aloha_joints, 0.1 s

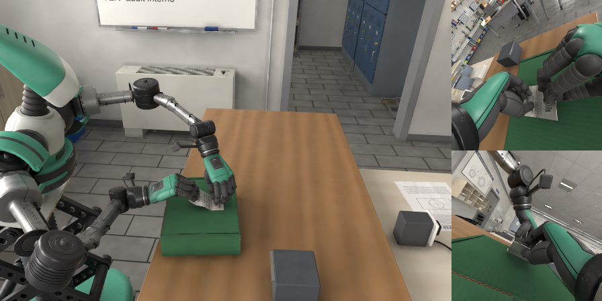R joints 82 55 -103 134 144 77 -69, 524 -81 917, 82 20 -54, 56 -3 83, 0, tips 16 42 124, 21 54 125, 4 55 125, -12 49 121, -27 52 109. L joints 106 17 -97 75 99 -48 -8, 593 -83 892, 1 0 -100, -45 89 -1, 12, tips 15 -33 124, 21 -60 125, 4 -60 125, -12 -61 121, -28 -63 109. Torso joints 179. Base. Camera 561 -1020 1597, 6 87 -49, 100 -6 1
[1.852, 0.297, -1.688, 1.309, 1.736, -0.845, -0.133, 0.13, 0.015, -0.033, 0.124, 0.021, -0.060, 0.125, 0.004, -0.060, 0.125, -0.012, -0.061, 0.121, -0.028, -0.063, 0.109, 1.428, 0.958, -1.796, 2.336, 2.511, 1.337, -1.201, 0.00, 0.016, 0.042, 0.124, 0.021, 0.054, 0.125, 0.004, 0.055, 0.125, -0.012, 0.049, 0.121, -0.027, 0.052, 0.109, 0.179, 0.000, 0.000, 0.000]

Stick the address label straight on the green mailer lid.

[1.843, 0.294, -1.689, 1.304, 1.732, -0.840, -0.136, 0.13, 0.015, -0.032, 0.124, 0.021, -0.061, 0.125, 0.004, -0.061, 0.125, -0.012, -0.061, 0.121, -0.028, -0.063, 0.109, 1.427, 0.957, -1.796, 2.334, 2.511, 1.335, -1.199, 0.01, 0.016, 0.045, 0.122, 0.021, 0.053, 0.124, 0.004, 0.054, 0.125, -0.012, 0.049, 0.121, -0.027, 0.052, 0.109, 0.179, 0.000, 0.000, 0.000]
